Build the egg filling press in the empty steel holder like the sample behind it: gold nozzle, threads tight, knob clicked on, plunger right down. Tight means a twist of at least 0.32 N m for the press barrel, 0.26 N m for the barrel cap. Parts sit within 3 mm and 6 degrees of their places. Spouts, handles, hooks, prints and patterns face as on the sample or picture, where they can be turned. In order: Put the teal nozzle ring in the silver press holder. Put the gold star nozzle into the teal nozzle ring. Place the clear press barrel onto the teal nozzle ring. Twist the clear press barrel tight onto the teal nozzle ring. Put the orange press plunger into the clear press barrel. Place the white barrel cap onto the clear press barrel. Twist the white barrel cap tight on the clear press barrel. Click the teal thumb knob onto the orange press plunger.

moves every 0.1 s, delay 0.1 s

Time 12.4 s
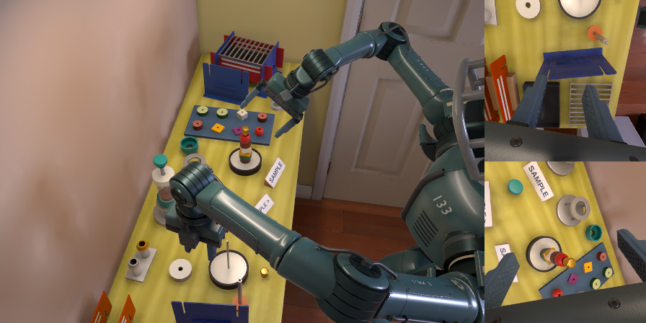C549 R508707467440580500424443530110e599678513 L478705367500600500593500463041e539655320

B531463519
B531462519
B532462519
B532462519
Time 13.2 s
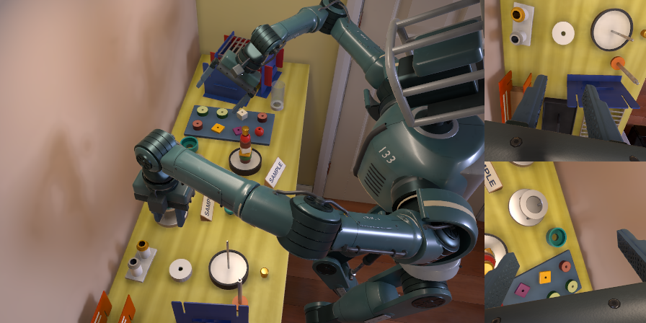C549 R477707490440580492421443520110e558678550 L459705388500600500597500475041e524655350

B527469516
B525471515
B523473514
B520475512
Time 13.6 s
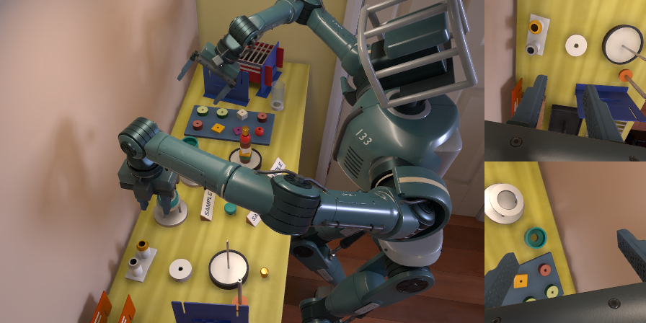C549 R464708498441580489420443516110e543678561 L451705395500600500598500480041e518655360

B518478511
B515482509
B512486507
B509489505
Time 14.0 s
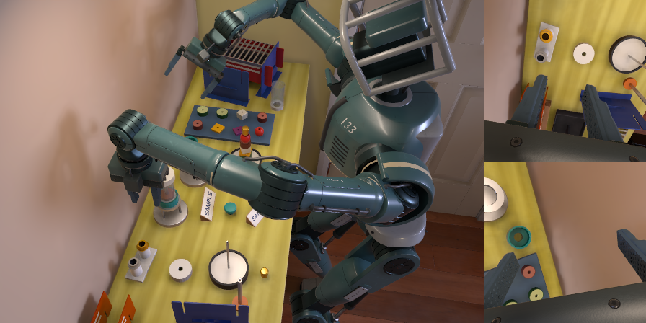C549 R456708503441580488419443514110e533678568 L446705399500600500598500482041e514655366

B506493504
hold
hold
hold
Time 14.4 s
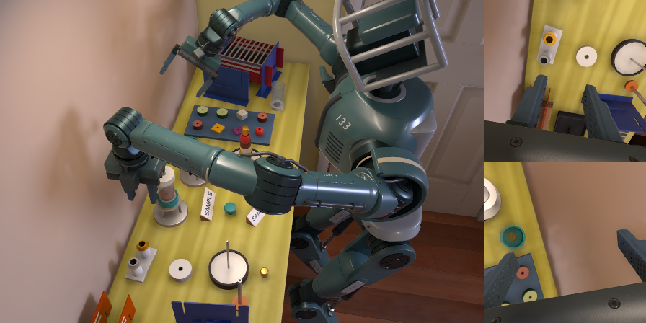C549 R454707504441580487419443514110e531678569 L445705400500600500599500483041e513655367

hold
hold
hold
hold
R500506499500500498464 L498506500
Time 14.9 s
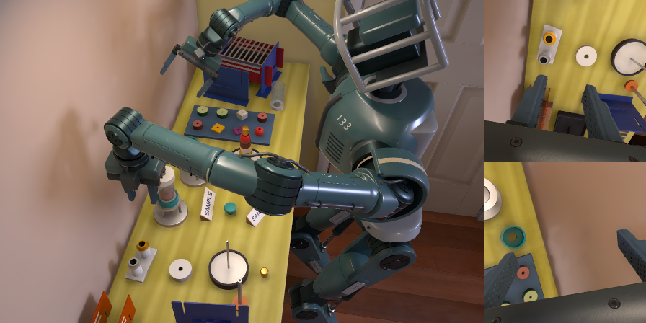C549 R454707504441580487419443514110e531678569 L445705400500600500599500483041e513655367

R500514498501501495500 L496515500
R499523497501501491500 L493525500
R499529495502501488500 L491533499500501500500
R500535494502501486500 L489538499
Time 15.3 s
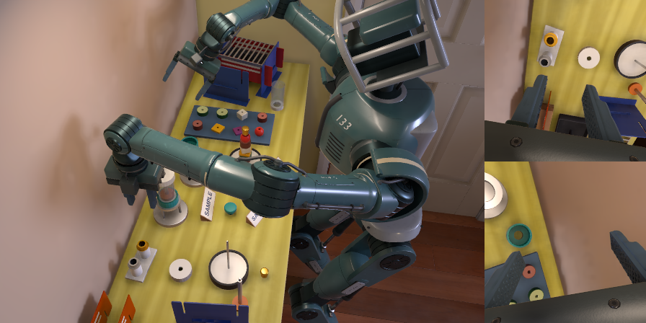C549 R454713503447584489415449514091e528679568 L443711400500600500599500483041e511657367

R500538494502502485500 L488541499500501500500
R500539495503502484500 L487542500
R500538495503502484500 L487542500500501500500
R500538494503502484500 L489539499
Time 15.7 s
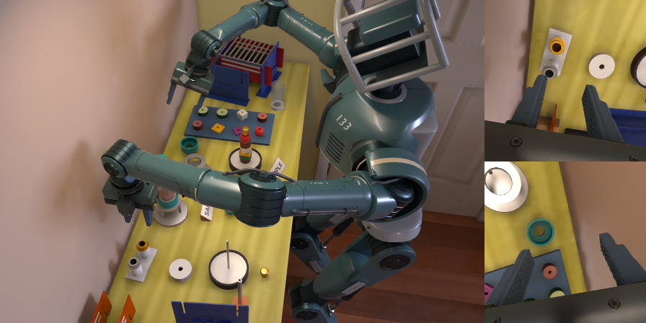C549 R454729500467594493406468515074e521682561 L438729400500600500598500482041e506667369

R501537493502502485500e482509480 L491535499
R501535494502502486500 L492527500
R500531496502502488500 L495518500500501500500
R500523497502501491500 L497508500
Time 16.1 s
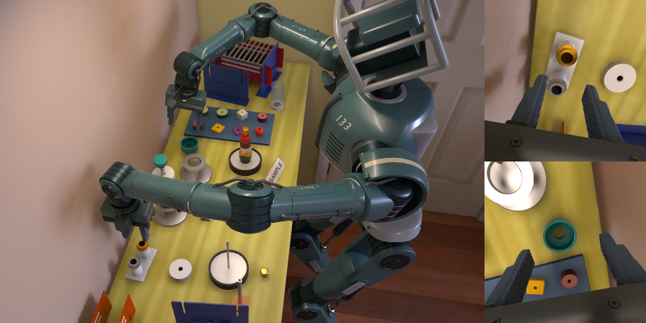C549 R455747498492600498402492517074e511688551 L434745399500600500598500481041e502677372

R500515497502500494500 L499502500
R500508498501500497500
hold
hold
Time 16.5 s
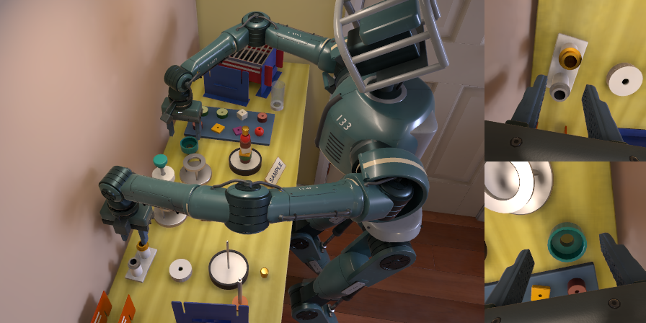C549 R455753497500600500402500518074e509690548 L433746399500600500598500480041e502677373

R500499500500500500500
R500499501
R501501505
R503503510
R504509512
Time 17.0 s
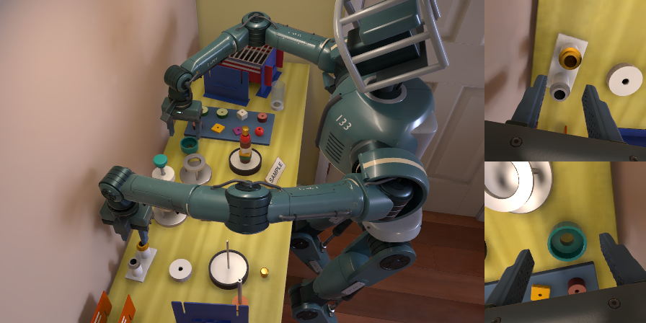C549 R455753498500600500402500518074e510690549 L433746399500600500598500480041e502677373

R503515511
R501521506
R500526503
R500526501
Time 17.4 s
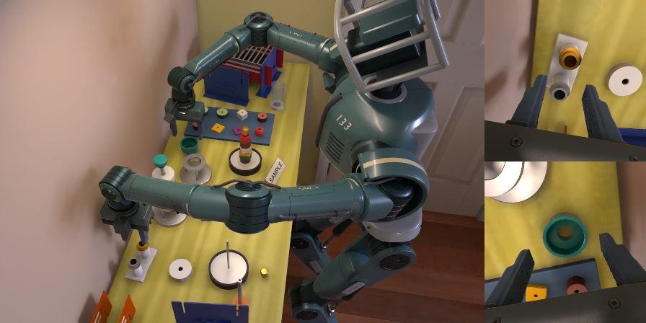C549 R456760502500600500402500518074e511694551 L433746399500600500598500480041e502677373

R500523500
R500516499
R500510500
hold
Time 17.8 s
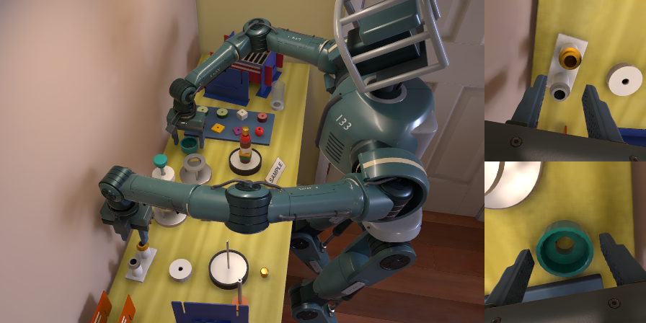C549 R456769502500600500402500518074e511698550 L433746399500600500598500480041e502677373

R500501500
hold
hold
R500500500500500500479
hold
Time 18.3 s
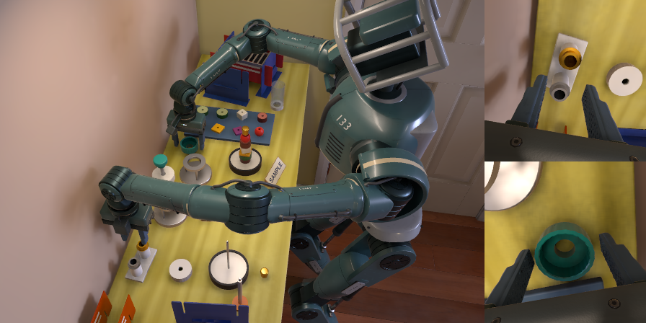C549 R456770502500600500402500518070e511698550 L433746399500600500598500480041e502677373

hold
hold
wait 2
R500495500500500500495
R500486500
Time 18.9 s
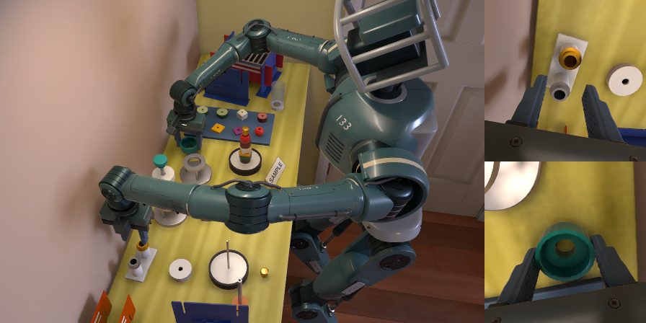C549 R456769502500600500402500518057e511698550 L433746399500600500598500480041e502677373

R500474500
R500462500
R502458495500499500500
R503460488500498500500e498479496
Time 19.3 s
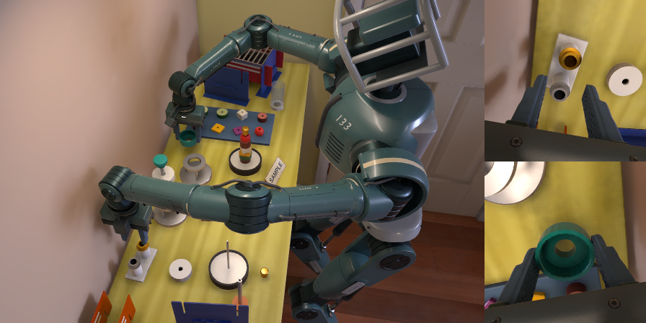C549 R456759502500600500402500518057e512693551 L433746399500600500598500480041e502677373

R506471477500498499500
R509484466
R510495458500499500500
R511500456500498500500
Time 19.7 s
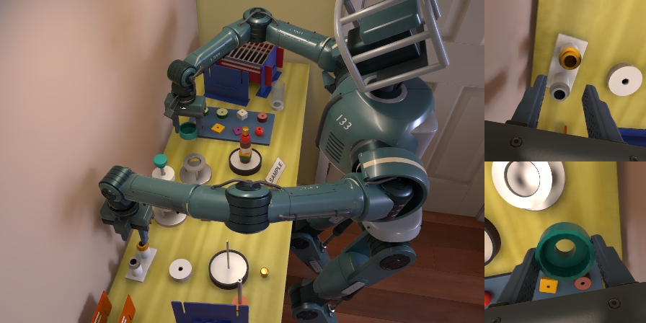C549 R459746490500600500401500515057e508687545 L433746399500600500598500480041e502677373

R510503461
R507503471
R504502483
R502501493
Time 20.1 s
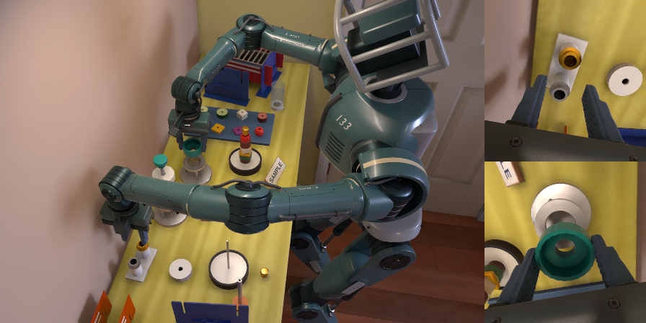C549 R462747476500600500401500514057e505687538 L433746399500600500598500480041e502677373

hold
hold
R499503500 L502502504
R499507500 L504505508
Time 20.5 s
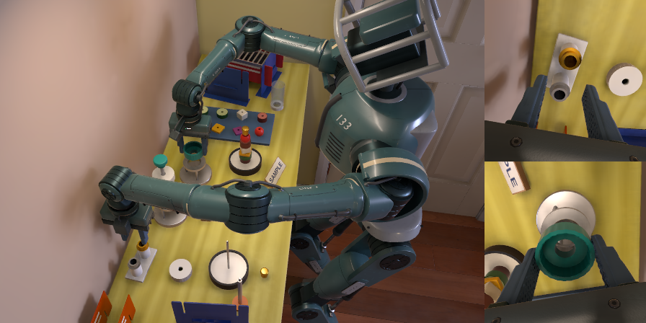C549 R463748474500600500401500514057e504687537 L434746400500600500598500480041e502677373

R499512501 L504512509
R499514501 L503519507
R499515500 L502523504
R500513500 L501522502
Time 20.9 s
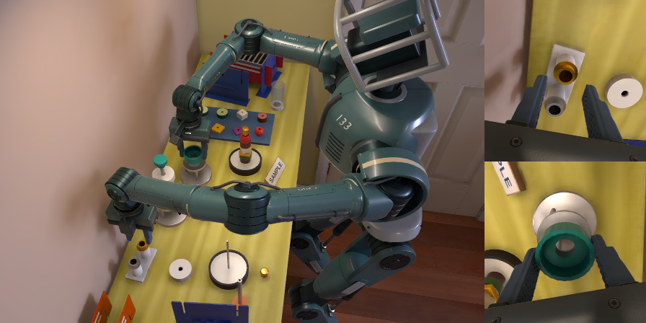C549 R463752475500600500401500514057e504689537 L435752403500600500598500480041e501679373

R500509500 L500516500
R500506500500500500511 L500510500
R500503500
L500501500
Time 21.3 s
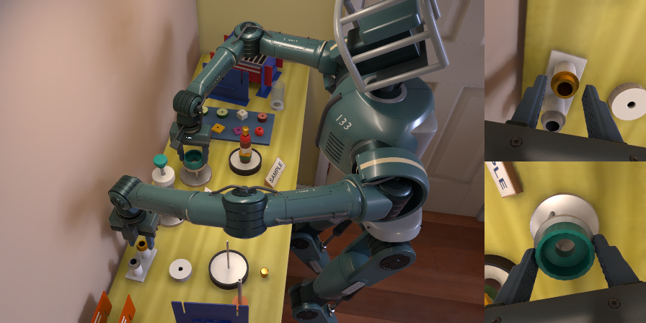C549 R463756474500600500401500514068e504692536 L435758403500600500598500480041e501683373

L500500500
hold
R500500500
hold
hold
L500500500499500500479
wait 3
